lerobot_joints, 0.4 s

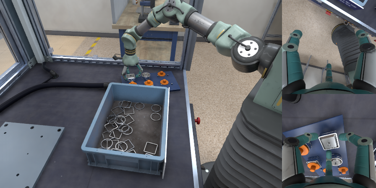R joints 47 110 -106 67 -56 55 -87, 60 -780 42, 5 0 -100, -99 -11 -5, 61, tips 0 -40 143, 33 18 141, -33 18 142. L joints 120 25 -94 89 -105 123 -68, 481 108 377, 0 0 -100, 0 -100 0, 142, tips 0 82 147, 71 -41 147, -71 -41 147. Torso joints 383. Base. Camera 702 -100 703, -55 -51 -65, -68 74 0
{"right_j1.pos": 46.5, "right_j2.pos": 109.8, "right_j3.pos": -105.6, "right_j4.pos": 66.8, "right_j5.pos": -55.5, "right_j6.pos": 55.2, "right_j7.pos": -86.7, "right_grip.pos": 43, "right_thumb_x.pos": 0.0, "right_thumb_y.pos": -39.9, "right_thumb_z.pos": 142.9, "right_index_x.pos": 32.6, "right_index_y.pos": 18.4, "right_index_z.pos": 141.3, "right_middle_x.pos": -32.8, "right_middle_y.pos": 18.4, "right_middle_z.pos": 141.5, "left_j1.pos": 120.1, "left_j2.pos": 25.3, "left_j3.pos": -94.2, "left_j4.pos": 88.9, "left_j5.pos": -105.4, "left_j6.pos": 122.9, "left_j7.pos": -67.7, "left_grip.pos": 100, "left_thumb_x.pos": 0.0, "left_thumb_y.pos": 82.0, "left_thumb_z.pos": 146.6, "left_index_x.pos": 71.1, "left_index_y.pos": -41.1, "left_index_z.pos": 146.5, "left_middle_x.pos": -71.1, "left_middle_y.pos": -41.1, "left_middle_z.pos": 146.5, "t1.pos": 382.9, "forward.pos": 0.0, "left.pos": 0.0, "turn_left.pos": 0.0}

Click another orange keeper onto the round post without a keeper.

{"right_j1.pos": 45.1, "right_j2.pos": 111.1, "right_j3.pos": -103.1, "right_j4.pos": 67.7, "right_j5.pos": -56.7, "right_j6.pos": 56.5, "right_j7.pos": -86.4, "right_grip.pos": 44, "right_thumb_x.pos": 0.0, "right_thumb_y.pos": -40.0, "right_thumb_z.pos": 141.8, "right_index_x.pos": 34.3, "right_index_y.pos": 19.6, "right_index_z.pos": 141.2, "right_middle_x.pos": -33.8, "right_middle_y.pos": 19.4, "right_middle_z.pos": 141.5, "left_j1.pos": 120.1, "left_j2.pos": 25.3, "left_j3.pos": -94.2, "left_j4.pos": 88.9, "left_j5.pos": -105.4, "left_j6.pos": 122.9, "left_j7.pos": -67.7, "left_grip.pos": 100, "left_thumb_x.pos": 0.0, "left_thumb_y.pos": 82.0, "left_thumb_z.pos": 146.6, "left_index_x.pos": 71.1, "left_index_y.pos": -41.1, "left_index_z.pos": 146.5, "left_middle_x.pos": -71.1, "left_middle_y.pos": -41.1, "left_middle_z.pos": 146.5, "t1.pos": 382.9, "forward.pos": 0.0, "left.pos": 0.0, "turn_left.pos": 0.0}
